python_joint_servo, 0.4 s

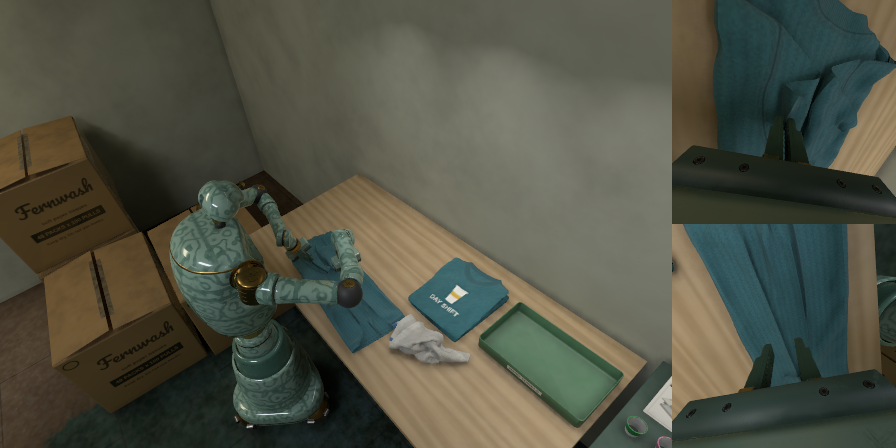R joints 88 43 -94 111 112 -100 13, 436 -174 140, -1 1 -100, -100 6 1, 30. L joints 70 34 -105 125 60 -99 38, 378 107 35, 41 -2 -91, 91 -6 41, 5. Torso joints 345. Base. Camera -13 -1184 1428, 30 68 -67, 85 -51 -14
right.servo_j([1.539, 0.743, -1.638, 1.934, 1.955, -1.746, 0.230])
right.gripper.move(0.030)
left.servo_j([1.216, 0.593, -1.835, 2.173, 1.042, -1.724, 0.658])
left.gripper.move(0.005)
torso.move(0.345)
base.move(0.000, 0.000, 0.000)

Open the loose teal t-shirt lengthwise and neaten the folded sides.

left.servo_j([1.212, 0.593, -1.837, 2.173, 1.037, -1.724, 0.660])
left.gripper.move(0.016)
